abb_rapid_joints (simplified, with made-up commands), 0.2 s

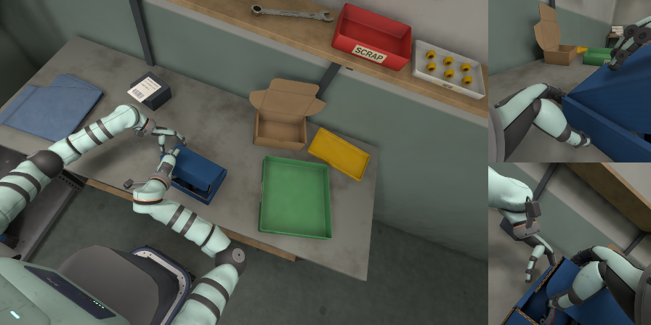R joints 66 21 -64 108 33 -101 117, 506 81 970, 41 25 -88, 90 6 43, 64, tips 13 1 105, 18 77 106, 4 77 106. L joints 49 36 -27 70 112 -76 24, 572 123 893, -36 -59 -72, -88 47 5, 66, tips 13 0 105, 18 -79 105, 4 -79 105. Torso joints 249. Base. Camera 277 -215 1757, 42 9 -90, 49 -86 15
T_ROB_R: MoveAbsJ [65.7,21.1,-63.6,108.5,33.5,-101.2,117.4], v10, fine, tool0;
T_ROB_R: g_MoveTo 63.6;
T_ROB_R: Set_thumb [13.0,1.0,104.7];
T_ROB_R: Set_index [17.8,77.2,105.6];
T_ROB_R: Set_middle [3.5,77.2,105.6];
T_ROB_L: MoveAbsJ [48.9,35.5,-26.6,69.6,111.7,-75.9,23.7], v10, fine, tool0;
T_ROB_L: g_MoveTo 66.0;
T_ROB_L: Set_thumb [12.5,-0.3,104.9];
T_ROB_L: Set_index [17.9,-78.9,105.2];
T_ROB_L: Set_middle [3.6,-78.8,105.5];
Set_torso [249.4];
Set_base [0.0,0.0,0.0];

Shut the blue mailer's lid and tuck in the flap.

T_ROB_R: MoveAbsJ [66.1,20.5,-61.5,106.9,38.6,-101.8,116.0], v50, fine, tool0;
T_ROB_R: g_MoveTo 61.8;
T_ROB_R: Set_thumb [10.4,3.4,105.1];
T_ROB_R: Set_index [17.8,76.6,105.6];
T_ROB_R: Set_middle [3.6,77.7,105.6];
T_ROB_L: MoveAbsJ [48.9,35.5,-26.6,69.5,111.7,-75.9,23.7], v10, fine, tool0;
T_ROB_L: g_MoveTo 65.7;
T_ROB_L: Set_thumb [12.6,-0.4,104.9];
T_ROB_L: Set_index [17.8,-78.6,105.4];
T_ROB_L: Set_middle [3.5,-79.0,105.5];
